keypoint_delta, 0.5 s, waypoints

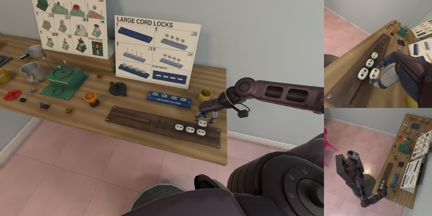R 168 497 283, -7 97 -24, -97 -1 25, 19, tips 12 18 104, 13 61 105, 5 37 56, -9 35 50, -18 34 45. Base. Head -22 54. Camera 550, 0 81 58, 100 0 0

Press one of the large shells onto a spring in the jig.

R412484521506505591536505584t501509498i501492499m500500499r500500500l500500500 B500500500
